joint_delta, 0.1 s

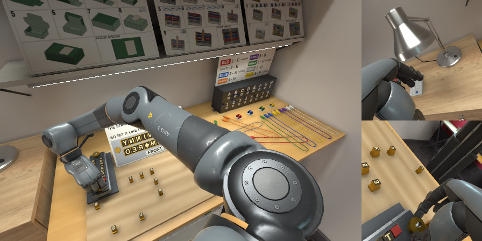R joints 87 32 -118 47 -40 94 21, 549 -135 936, 0 -1 -100, -100 5 0, 10, tips 16 29 123, 25 65 125, 6 44 66, -13 41 58. L joints 64 65 -25 116 69 -102 52, 569 208 1302, 0 0 -100, -100 0 0, 96, tips 17 13 122, 29 -106 123, 6 -107 125, -18 -107 121. Torso joints 725. Base. Head -51 38. Camera 105 -68 1493, 50 -61 -61, -78 -63 0

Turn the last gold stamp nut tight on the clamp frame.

R474578530565582398704490t502511497i499488497m500500498r500501499 L498501501501500501500500 E501500
